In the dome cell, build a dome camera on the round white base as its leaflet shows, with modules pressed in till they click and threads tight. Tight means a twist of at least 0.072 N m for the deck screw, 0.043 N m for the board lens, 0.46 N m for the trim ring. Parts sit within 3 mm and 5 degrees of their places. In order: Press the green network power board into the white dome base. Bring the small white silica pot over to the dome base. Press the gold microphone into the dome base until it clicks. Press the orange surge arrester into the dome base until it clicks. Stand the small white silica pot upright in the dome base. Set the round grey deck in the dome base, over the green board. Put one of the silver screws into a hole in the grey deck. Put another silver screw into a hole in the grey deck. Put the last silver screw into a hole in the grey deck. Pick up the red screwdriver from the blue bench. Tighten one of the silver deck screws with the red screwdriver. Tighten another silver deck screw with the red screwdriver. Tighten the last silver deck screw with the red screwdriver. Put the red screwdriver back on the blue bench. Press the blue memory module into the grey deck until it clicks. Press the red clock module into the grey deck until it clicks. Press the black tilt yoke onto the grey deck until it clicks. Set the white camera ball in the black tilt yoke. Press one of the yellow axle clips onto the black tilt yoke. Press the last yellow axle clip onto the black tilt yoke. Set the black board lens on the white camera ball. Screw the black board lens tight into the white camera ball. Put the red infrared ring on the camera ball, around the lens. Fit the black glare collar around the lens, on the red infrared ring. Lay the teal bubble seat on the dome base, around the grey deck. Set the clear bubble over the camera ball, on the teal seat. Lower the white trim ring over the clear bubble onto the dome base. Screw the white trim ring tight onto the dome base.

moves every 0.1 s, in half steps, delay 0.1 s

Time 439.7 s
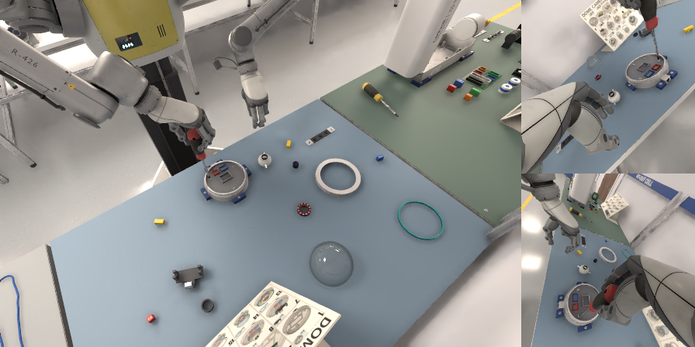C555 R453623365502600500600498501026t515528634i525569635m507571635r489565632e371508348 L488651415500600500461500592042t514478634i526420635m507420635r489456571e542552473

R496490500500436500500t494518495
R494494494500410500500t494518495e430638422
R494498490500394500500t494518495
R496498494502386500500t494518495
R498498500502386500500t494518495
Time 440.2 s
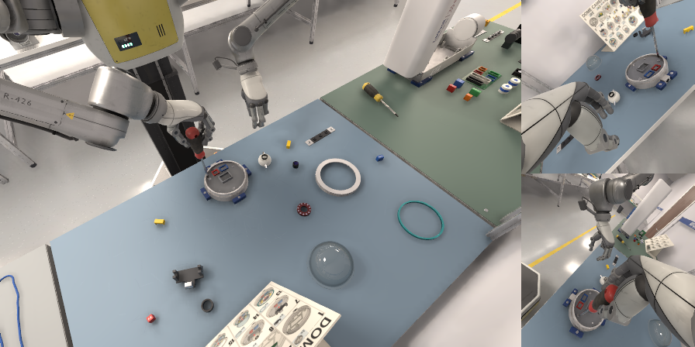C555 R452621364501600500574499567026t515528634i525570635m507571635r489565632e359531335 L488651415500600500461500592042t514478634i526420635m507420635r489456571e542552473

R500498502502386500500t494518495
R502498502502386500500t494518495i498488496e602536510
R502498500500386502500t494518495
R502496500500386502500t494518495
R502498502498386502500t494518495e610500540
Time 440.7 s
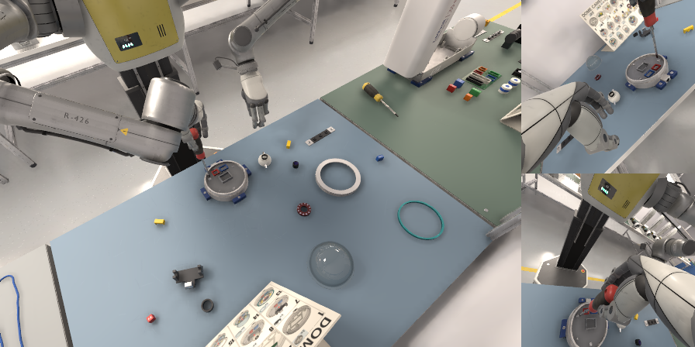C555 R452621364501600502480499598026t515528634i525569635m507571635r489565632e377545334 L488651415500600500461500592042t514478634i526420635m507420635r489456571e542552473

R500498502498386502500t494518495e604484548
R500498502498386502500t494518495
R500496502498386502500t494518495
R500498502496386502500t494518495
R500496502496386502500t494518495e550466542
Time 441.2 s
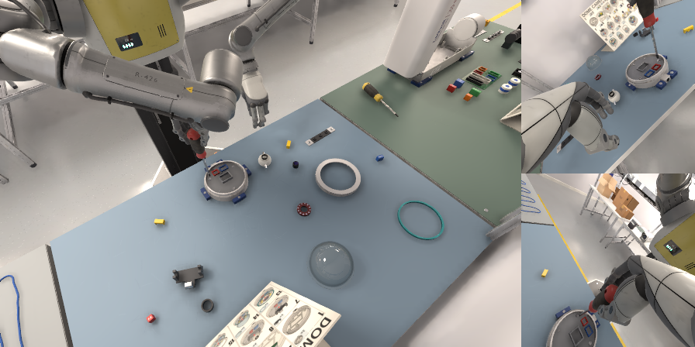C555 R453621364500600502406499533026t515528634i525569635m507571635r489565632e400542344 L489651415500600500461500592042t514478634i526420635m507420635r489456571e542552473

R500498504496386502500t494518495
R500498504498386500500t494518495
R498496504498386500500t494518495
R498496502498386500500t494518495e492452514
R498496502498386500500t494518495
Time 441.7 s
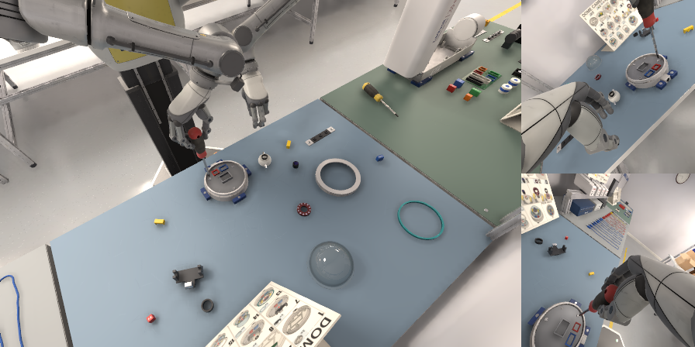C555 R454621364499600500423499436026t515528634i525569635m507571635r489565632e406532351 L489651415500600500461500592042t514478634i526420635m507420635r489456571e542552473

R496496504498386500500t494518495
R496498504498386500500t494518495e448476478
R496498504500386500500t494518495
R496498504500386500500t494518495
R494496504500386500500t494518495
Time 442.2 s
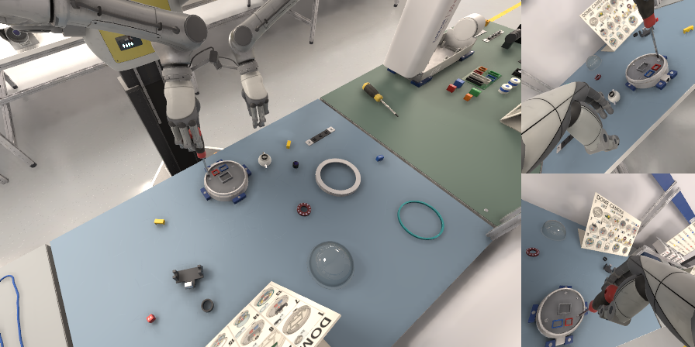C555 R454621365500600499516499401026t515528634i525569635m507571635r489565632e395523348 L489651415500600500461500592042t514478634i526420635m507420635r489456571e542552473

R494498504500386498500t494518495e394490464
R492500504500386498500t494518495
R492500504502386498500t494518495
R492500502502396500500t494518495e424490490
R494500500502416498500t494518495e460478504
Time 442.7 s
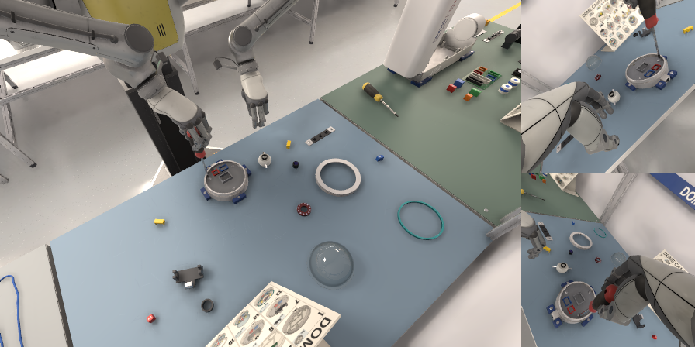C555 R453622365500600499593500462026t515528634i525569635m507571635r489565632e370521340 L488651415500600500461500592042t514478634i526420635m507420635r489456571e542552473

R496500500502436496500t494518495
R500498500502462496500t494518495
Rt494518495
Rt494518495
Rt494518495
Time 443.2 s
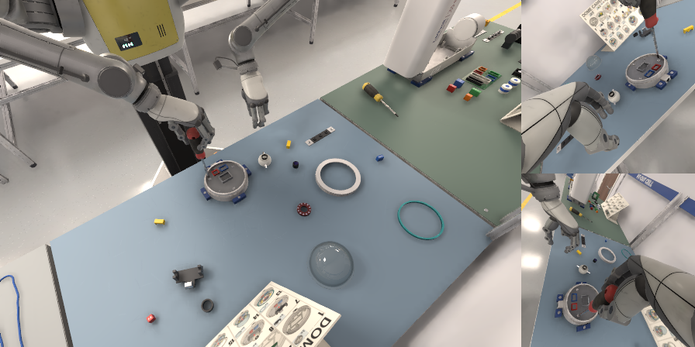C555 R453622365502600499600498501026t515528634i525569635m507571635r489565632e365516342 L489651415500600500461500592042t514478634i526420635m507420635r489456571e542552473

Rt494518495
Rt494518495
Rt494518495
Rt494518495
R498498502t494518495
Rt494518495
Rt494518495
Rt494518495
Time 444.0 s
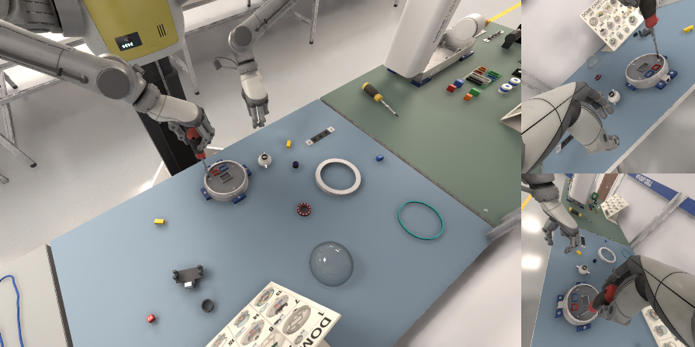C555 R453622365502600500600498500026t515528634i525569635m507571635r489565632e365516342 L488651415500600500461500592042t514478634i526420635m507420635r489456571e542552473

Rt494518495
R498500504t494518495
R498502504t494518495
R498504504t494518495
R496504504t494518495
Rt494518495
R498504502t494518495
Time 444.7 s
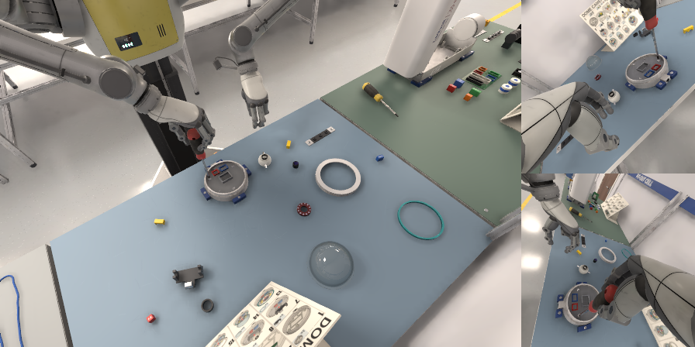C555 R453623365502600500600498500026t515528634i525569635m507571635r489565632e365517342 L488651415500600500461500592042t514478634i526420635m507420635r489456571e542552473

R498506502t494518495e510502502
R498506504t494518495
Rt494518495
R496500502t494518495
R496500502t494518495
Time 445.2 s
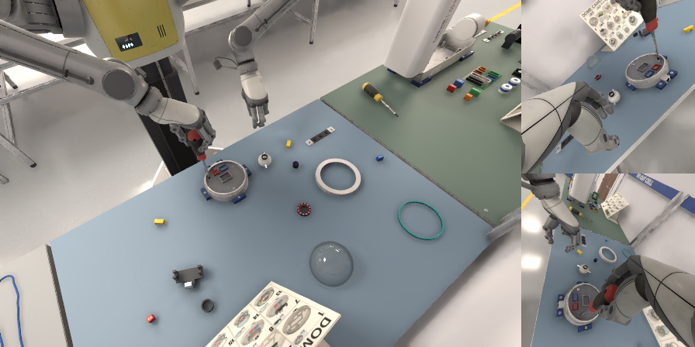C555 R453624365502600500600498501026t515528634i525569635m507571635r489565632e366517342 L488651415500600500461500592042t514478634i526420635m507420635r489456571e542552473

Rt494518495
Rt494518495
Rt494518495
Rt494518495
R496502504500506500500t494518495
R496504504500528502500t494518495e500526486
R498504504500552502500t494518495
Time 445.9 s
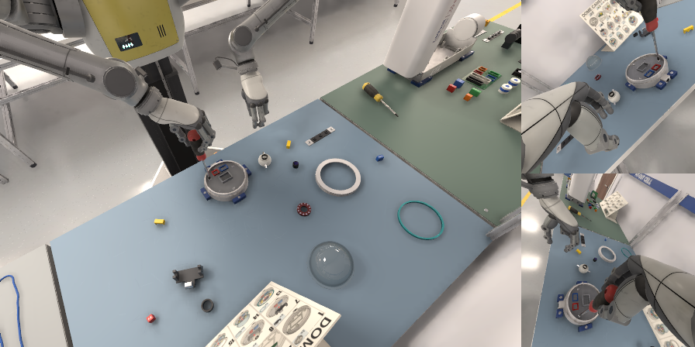C555 R453624365502600500600498497026t515528634i525569635m507570635r489565632e366517342 L488651415500600500461500592042t514478634i526420635m507420635r489456571e542552473

R500504500500578500500t494518496
R502502498498600498500t494518495e560534496
R504502498498612500500t494519495i498489497
R504502502498614500500t494519495e614518526
R502502502498614502500t494519495
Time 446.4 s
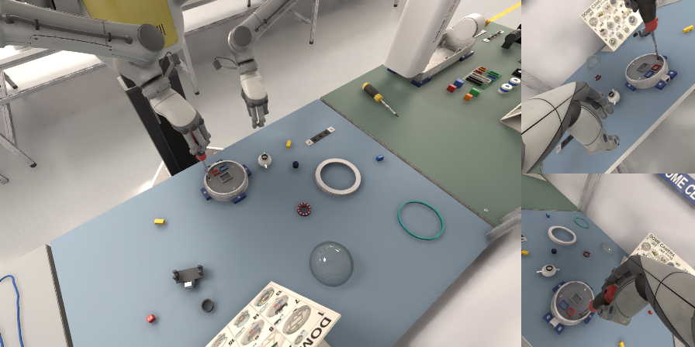C555 R453624365501600501566500425026t515528634i525569635m507570635r489565632e375525339 L488651415500600500461500592042t514478634i526420635m507420635r489456571e542552473

R500502502498614502500t494518495
R498502500498614502500t494518495
R496502498498614502500t494518495e580538528
R496502498498614502500t494518495
R496502500500614502500t494518495e554540520
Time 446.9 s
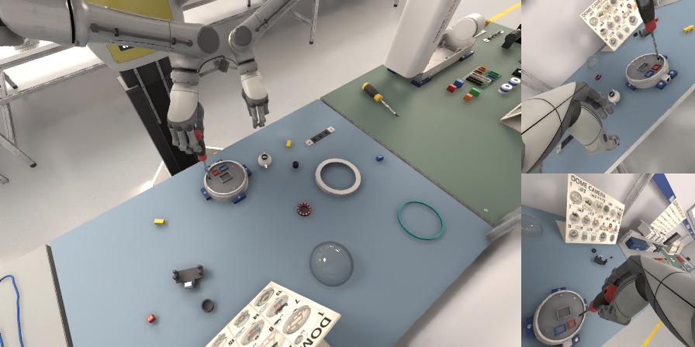C555 R454624364500600499469499405026t515528634i525569635m507570635r489565632e399532347 L489651415500600500461500592042t514478634i526420635m507420635r489456571e542552473

R496502500500614502500t494518495e542524520
R496502500500614502500t494518495e532518516
R496502500500614500500t494518495
R494502498502614500500t494518495
R494502498502614500500t494518495e480544474
